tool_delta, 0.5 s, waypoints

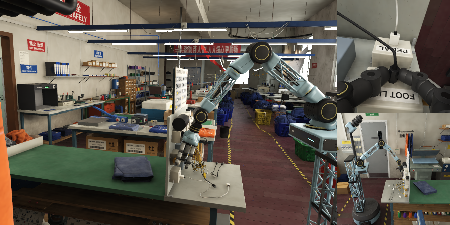R 102 486 1376, -31 95 5, -14 0 -99, 9, tips 0 -18 175, 30 95 176, 0 15 177, -30 108 170. Base. Camera 702, 0 15 99, 100 -3 0

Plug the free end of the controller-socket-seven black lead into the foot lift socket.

R500500500500500500506t500496500i500500500m500504500r500501500 B500500500
